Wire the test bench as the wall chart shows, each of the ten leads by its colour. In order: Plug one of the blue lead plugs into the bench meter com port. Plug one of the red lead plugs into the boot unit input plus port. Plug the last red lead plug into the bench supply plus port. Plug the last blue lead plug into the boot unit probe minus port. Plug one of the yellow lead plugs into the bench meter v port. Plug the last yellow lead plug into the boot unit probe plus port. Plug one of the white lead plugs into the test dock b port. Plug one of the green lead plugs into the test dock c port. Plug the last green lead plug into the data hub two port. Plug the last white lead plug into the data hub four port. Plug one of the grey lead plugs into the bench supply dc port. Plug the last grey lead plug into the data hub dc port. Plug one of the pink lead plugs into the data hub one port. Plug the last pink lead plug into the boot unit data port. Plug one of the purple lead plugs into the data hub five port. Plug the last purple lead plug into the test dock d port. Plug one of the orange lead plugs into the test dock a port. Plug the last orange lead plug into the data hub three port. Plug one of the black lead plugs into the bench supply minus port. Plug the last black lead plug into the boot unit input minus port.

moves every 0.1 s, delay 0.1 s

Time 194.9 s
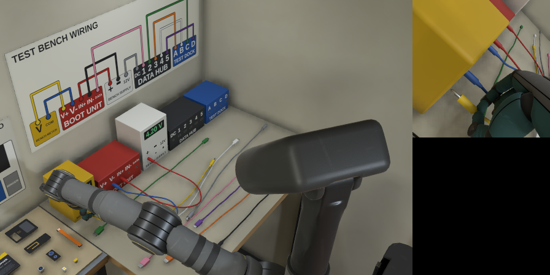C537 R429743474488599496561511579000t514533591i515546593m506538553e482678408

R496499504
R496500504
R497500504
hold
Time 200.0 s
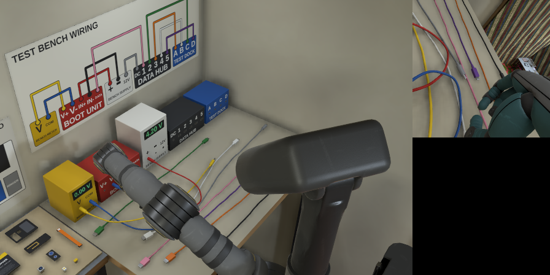C537 R474735474494600507599507485003t515528590i515551591m505536562e490666408

R520510502499517499500
hold
hold
hold
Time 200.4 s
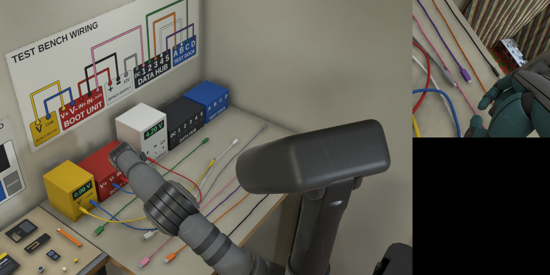C537 R480739474497600507594505466003t515528590i515551591m505536562e490667411

hold
hold
B500493500
B500482500
B500468500
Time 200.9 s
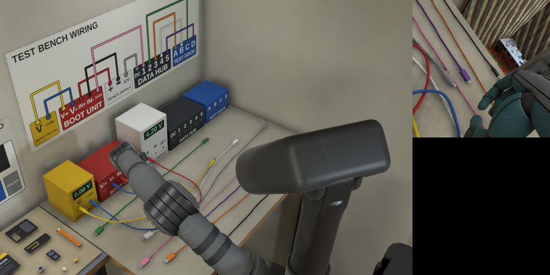C537 R480739475497600507594505466003t515528590i515551591m505536562e491667412

B500456500
B500445500
B500437500
R501500501 B500433500
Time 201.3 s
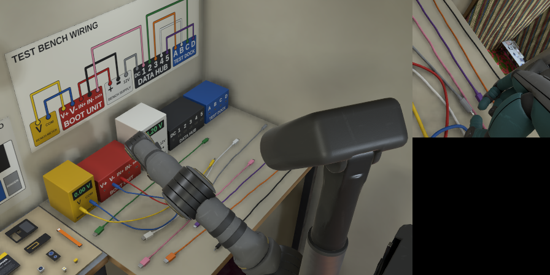C537 R492739490497600507594505466003t515528590i515551591m505536562e504667430

B500432500
B499433500
B499437500
B500445500
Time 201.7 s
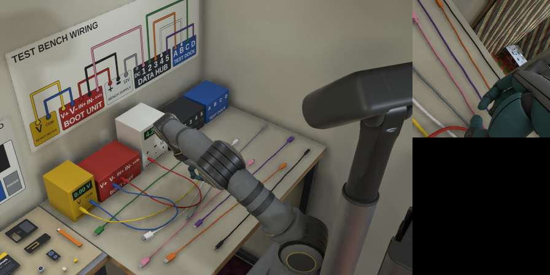C537 R509739512497600507594505466003t515528590i515551591m505536562e521667451

B500455500
B500468500
B500481500
B504493500
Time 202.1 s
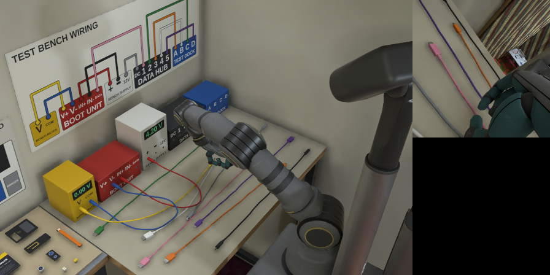C537 R519739525497600506594505466003t515528590i515551591m505536562e528667461

B515499500
B528501500
B536501500
B531500500
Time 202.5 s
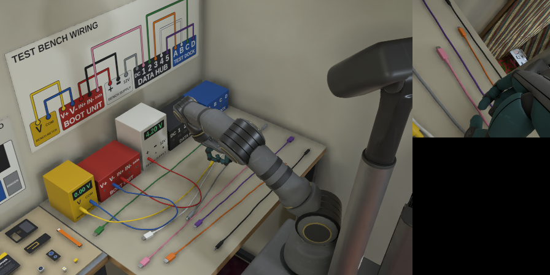C537 R516738529497600507594505466003t515528590i515551591m505536562e525667466

B517500500
hold
hold
hold
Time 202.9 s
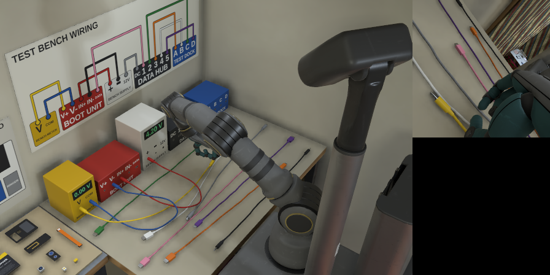C537 R508739534497600507594505466003t515528590i515551591m505536562e518667471

hold
hold
hold
R503508506500498500500
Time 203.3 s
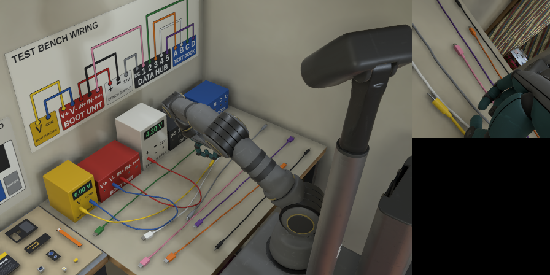C537 R509739534497600507594505466003t515528590i515551591m505536562e519667471

R505516512500495500500
R507524518500493500500
R507526519500492500500
R506526514
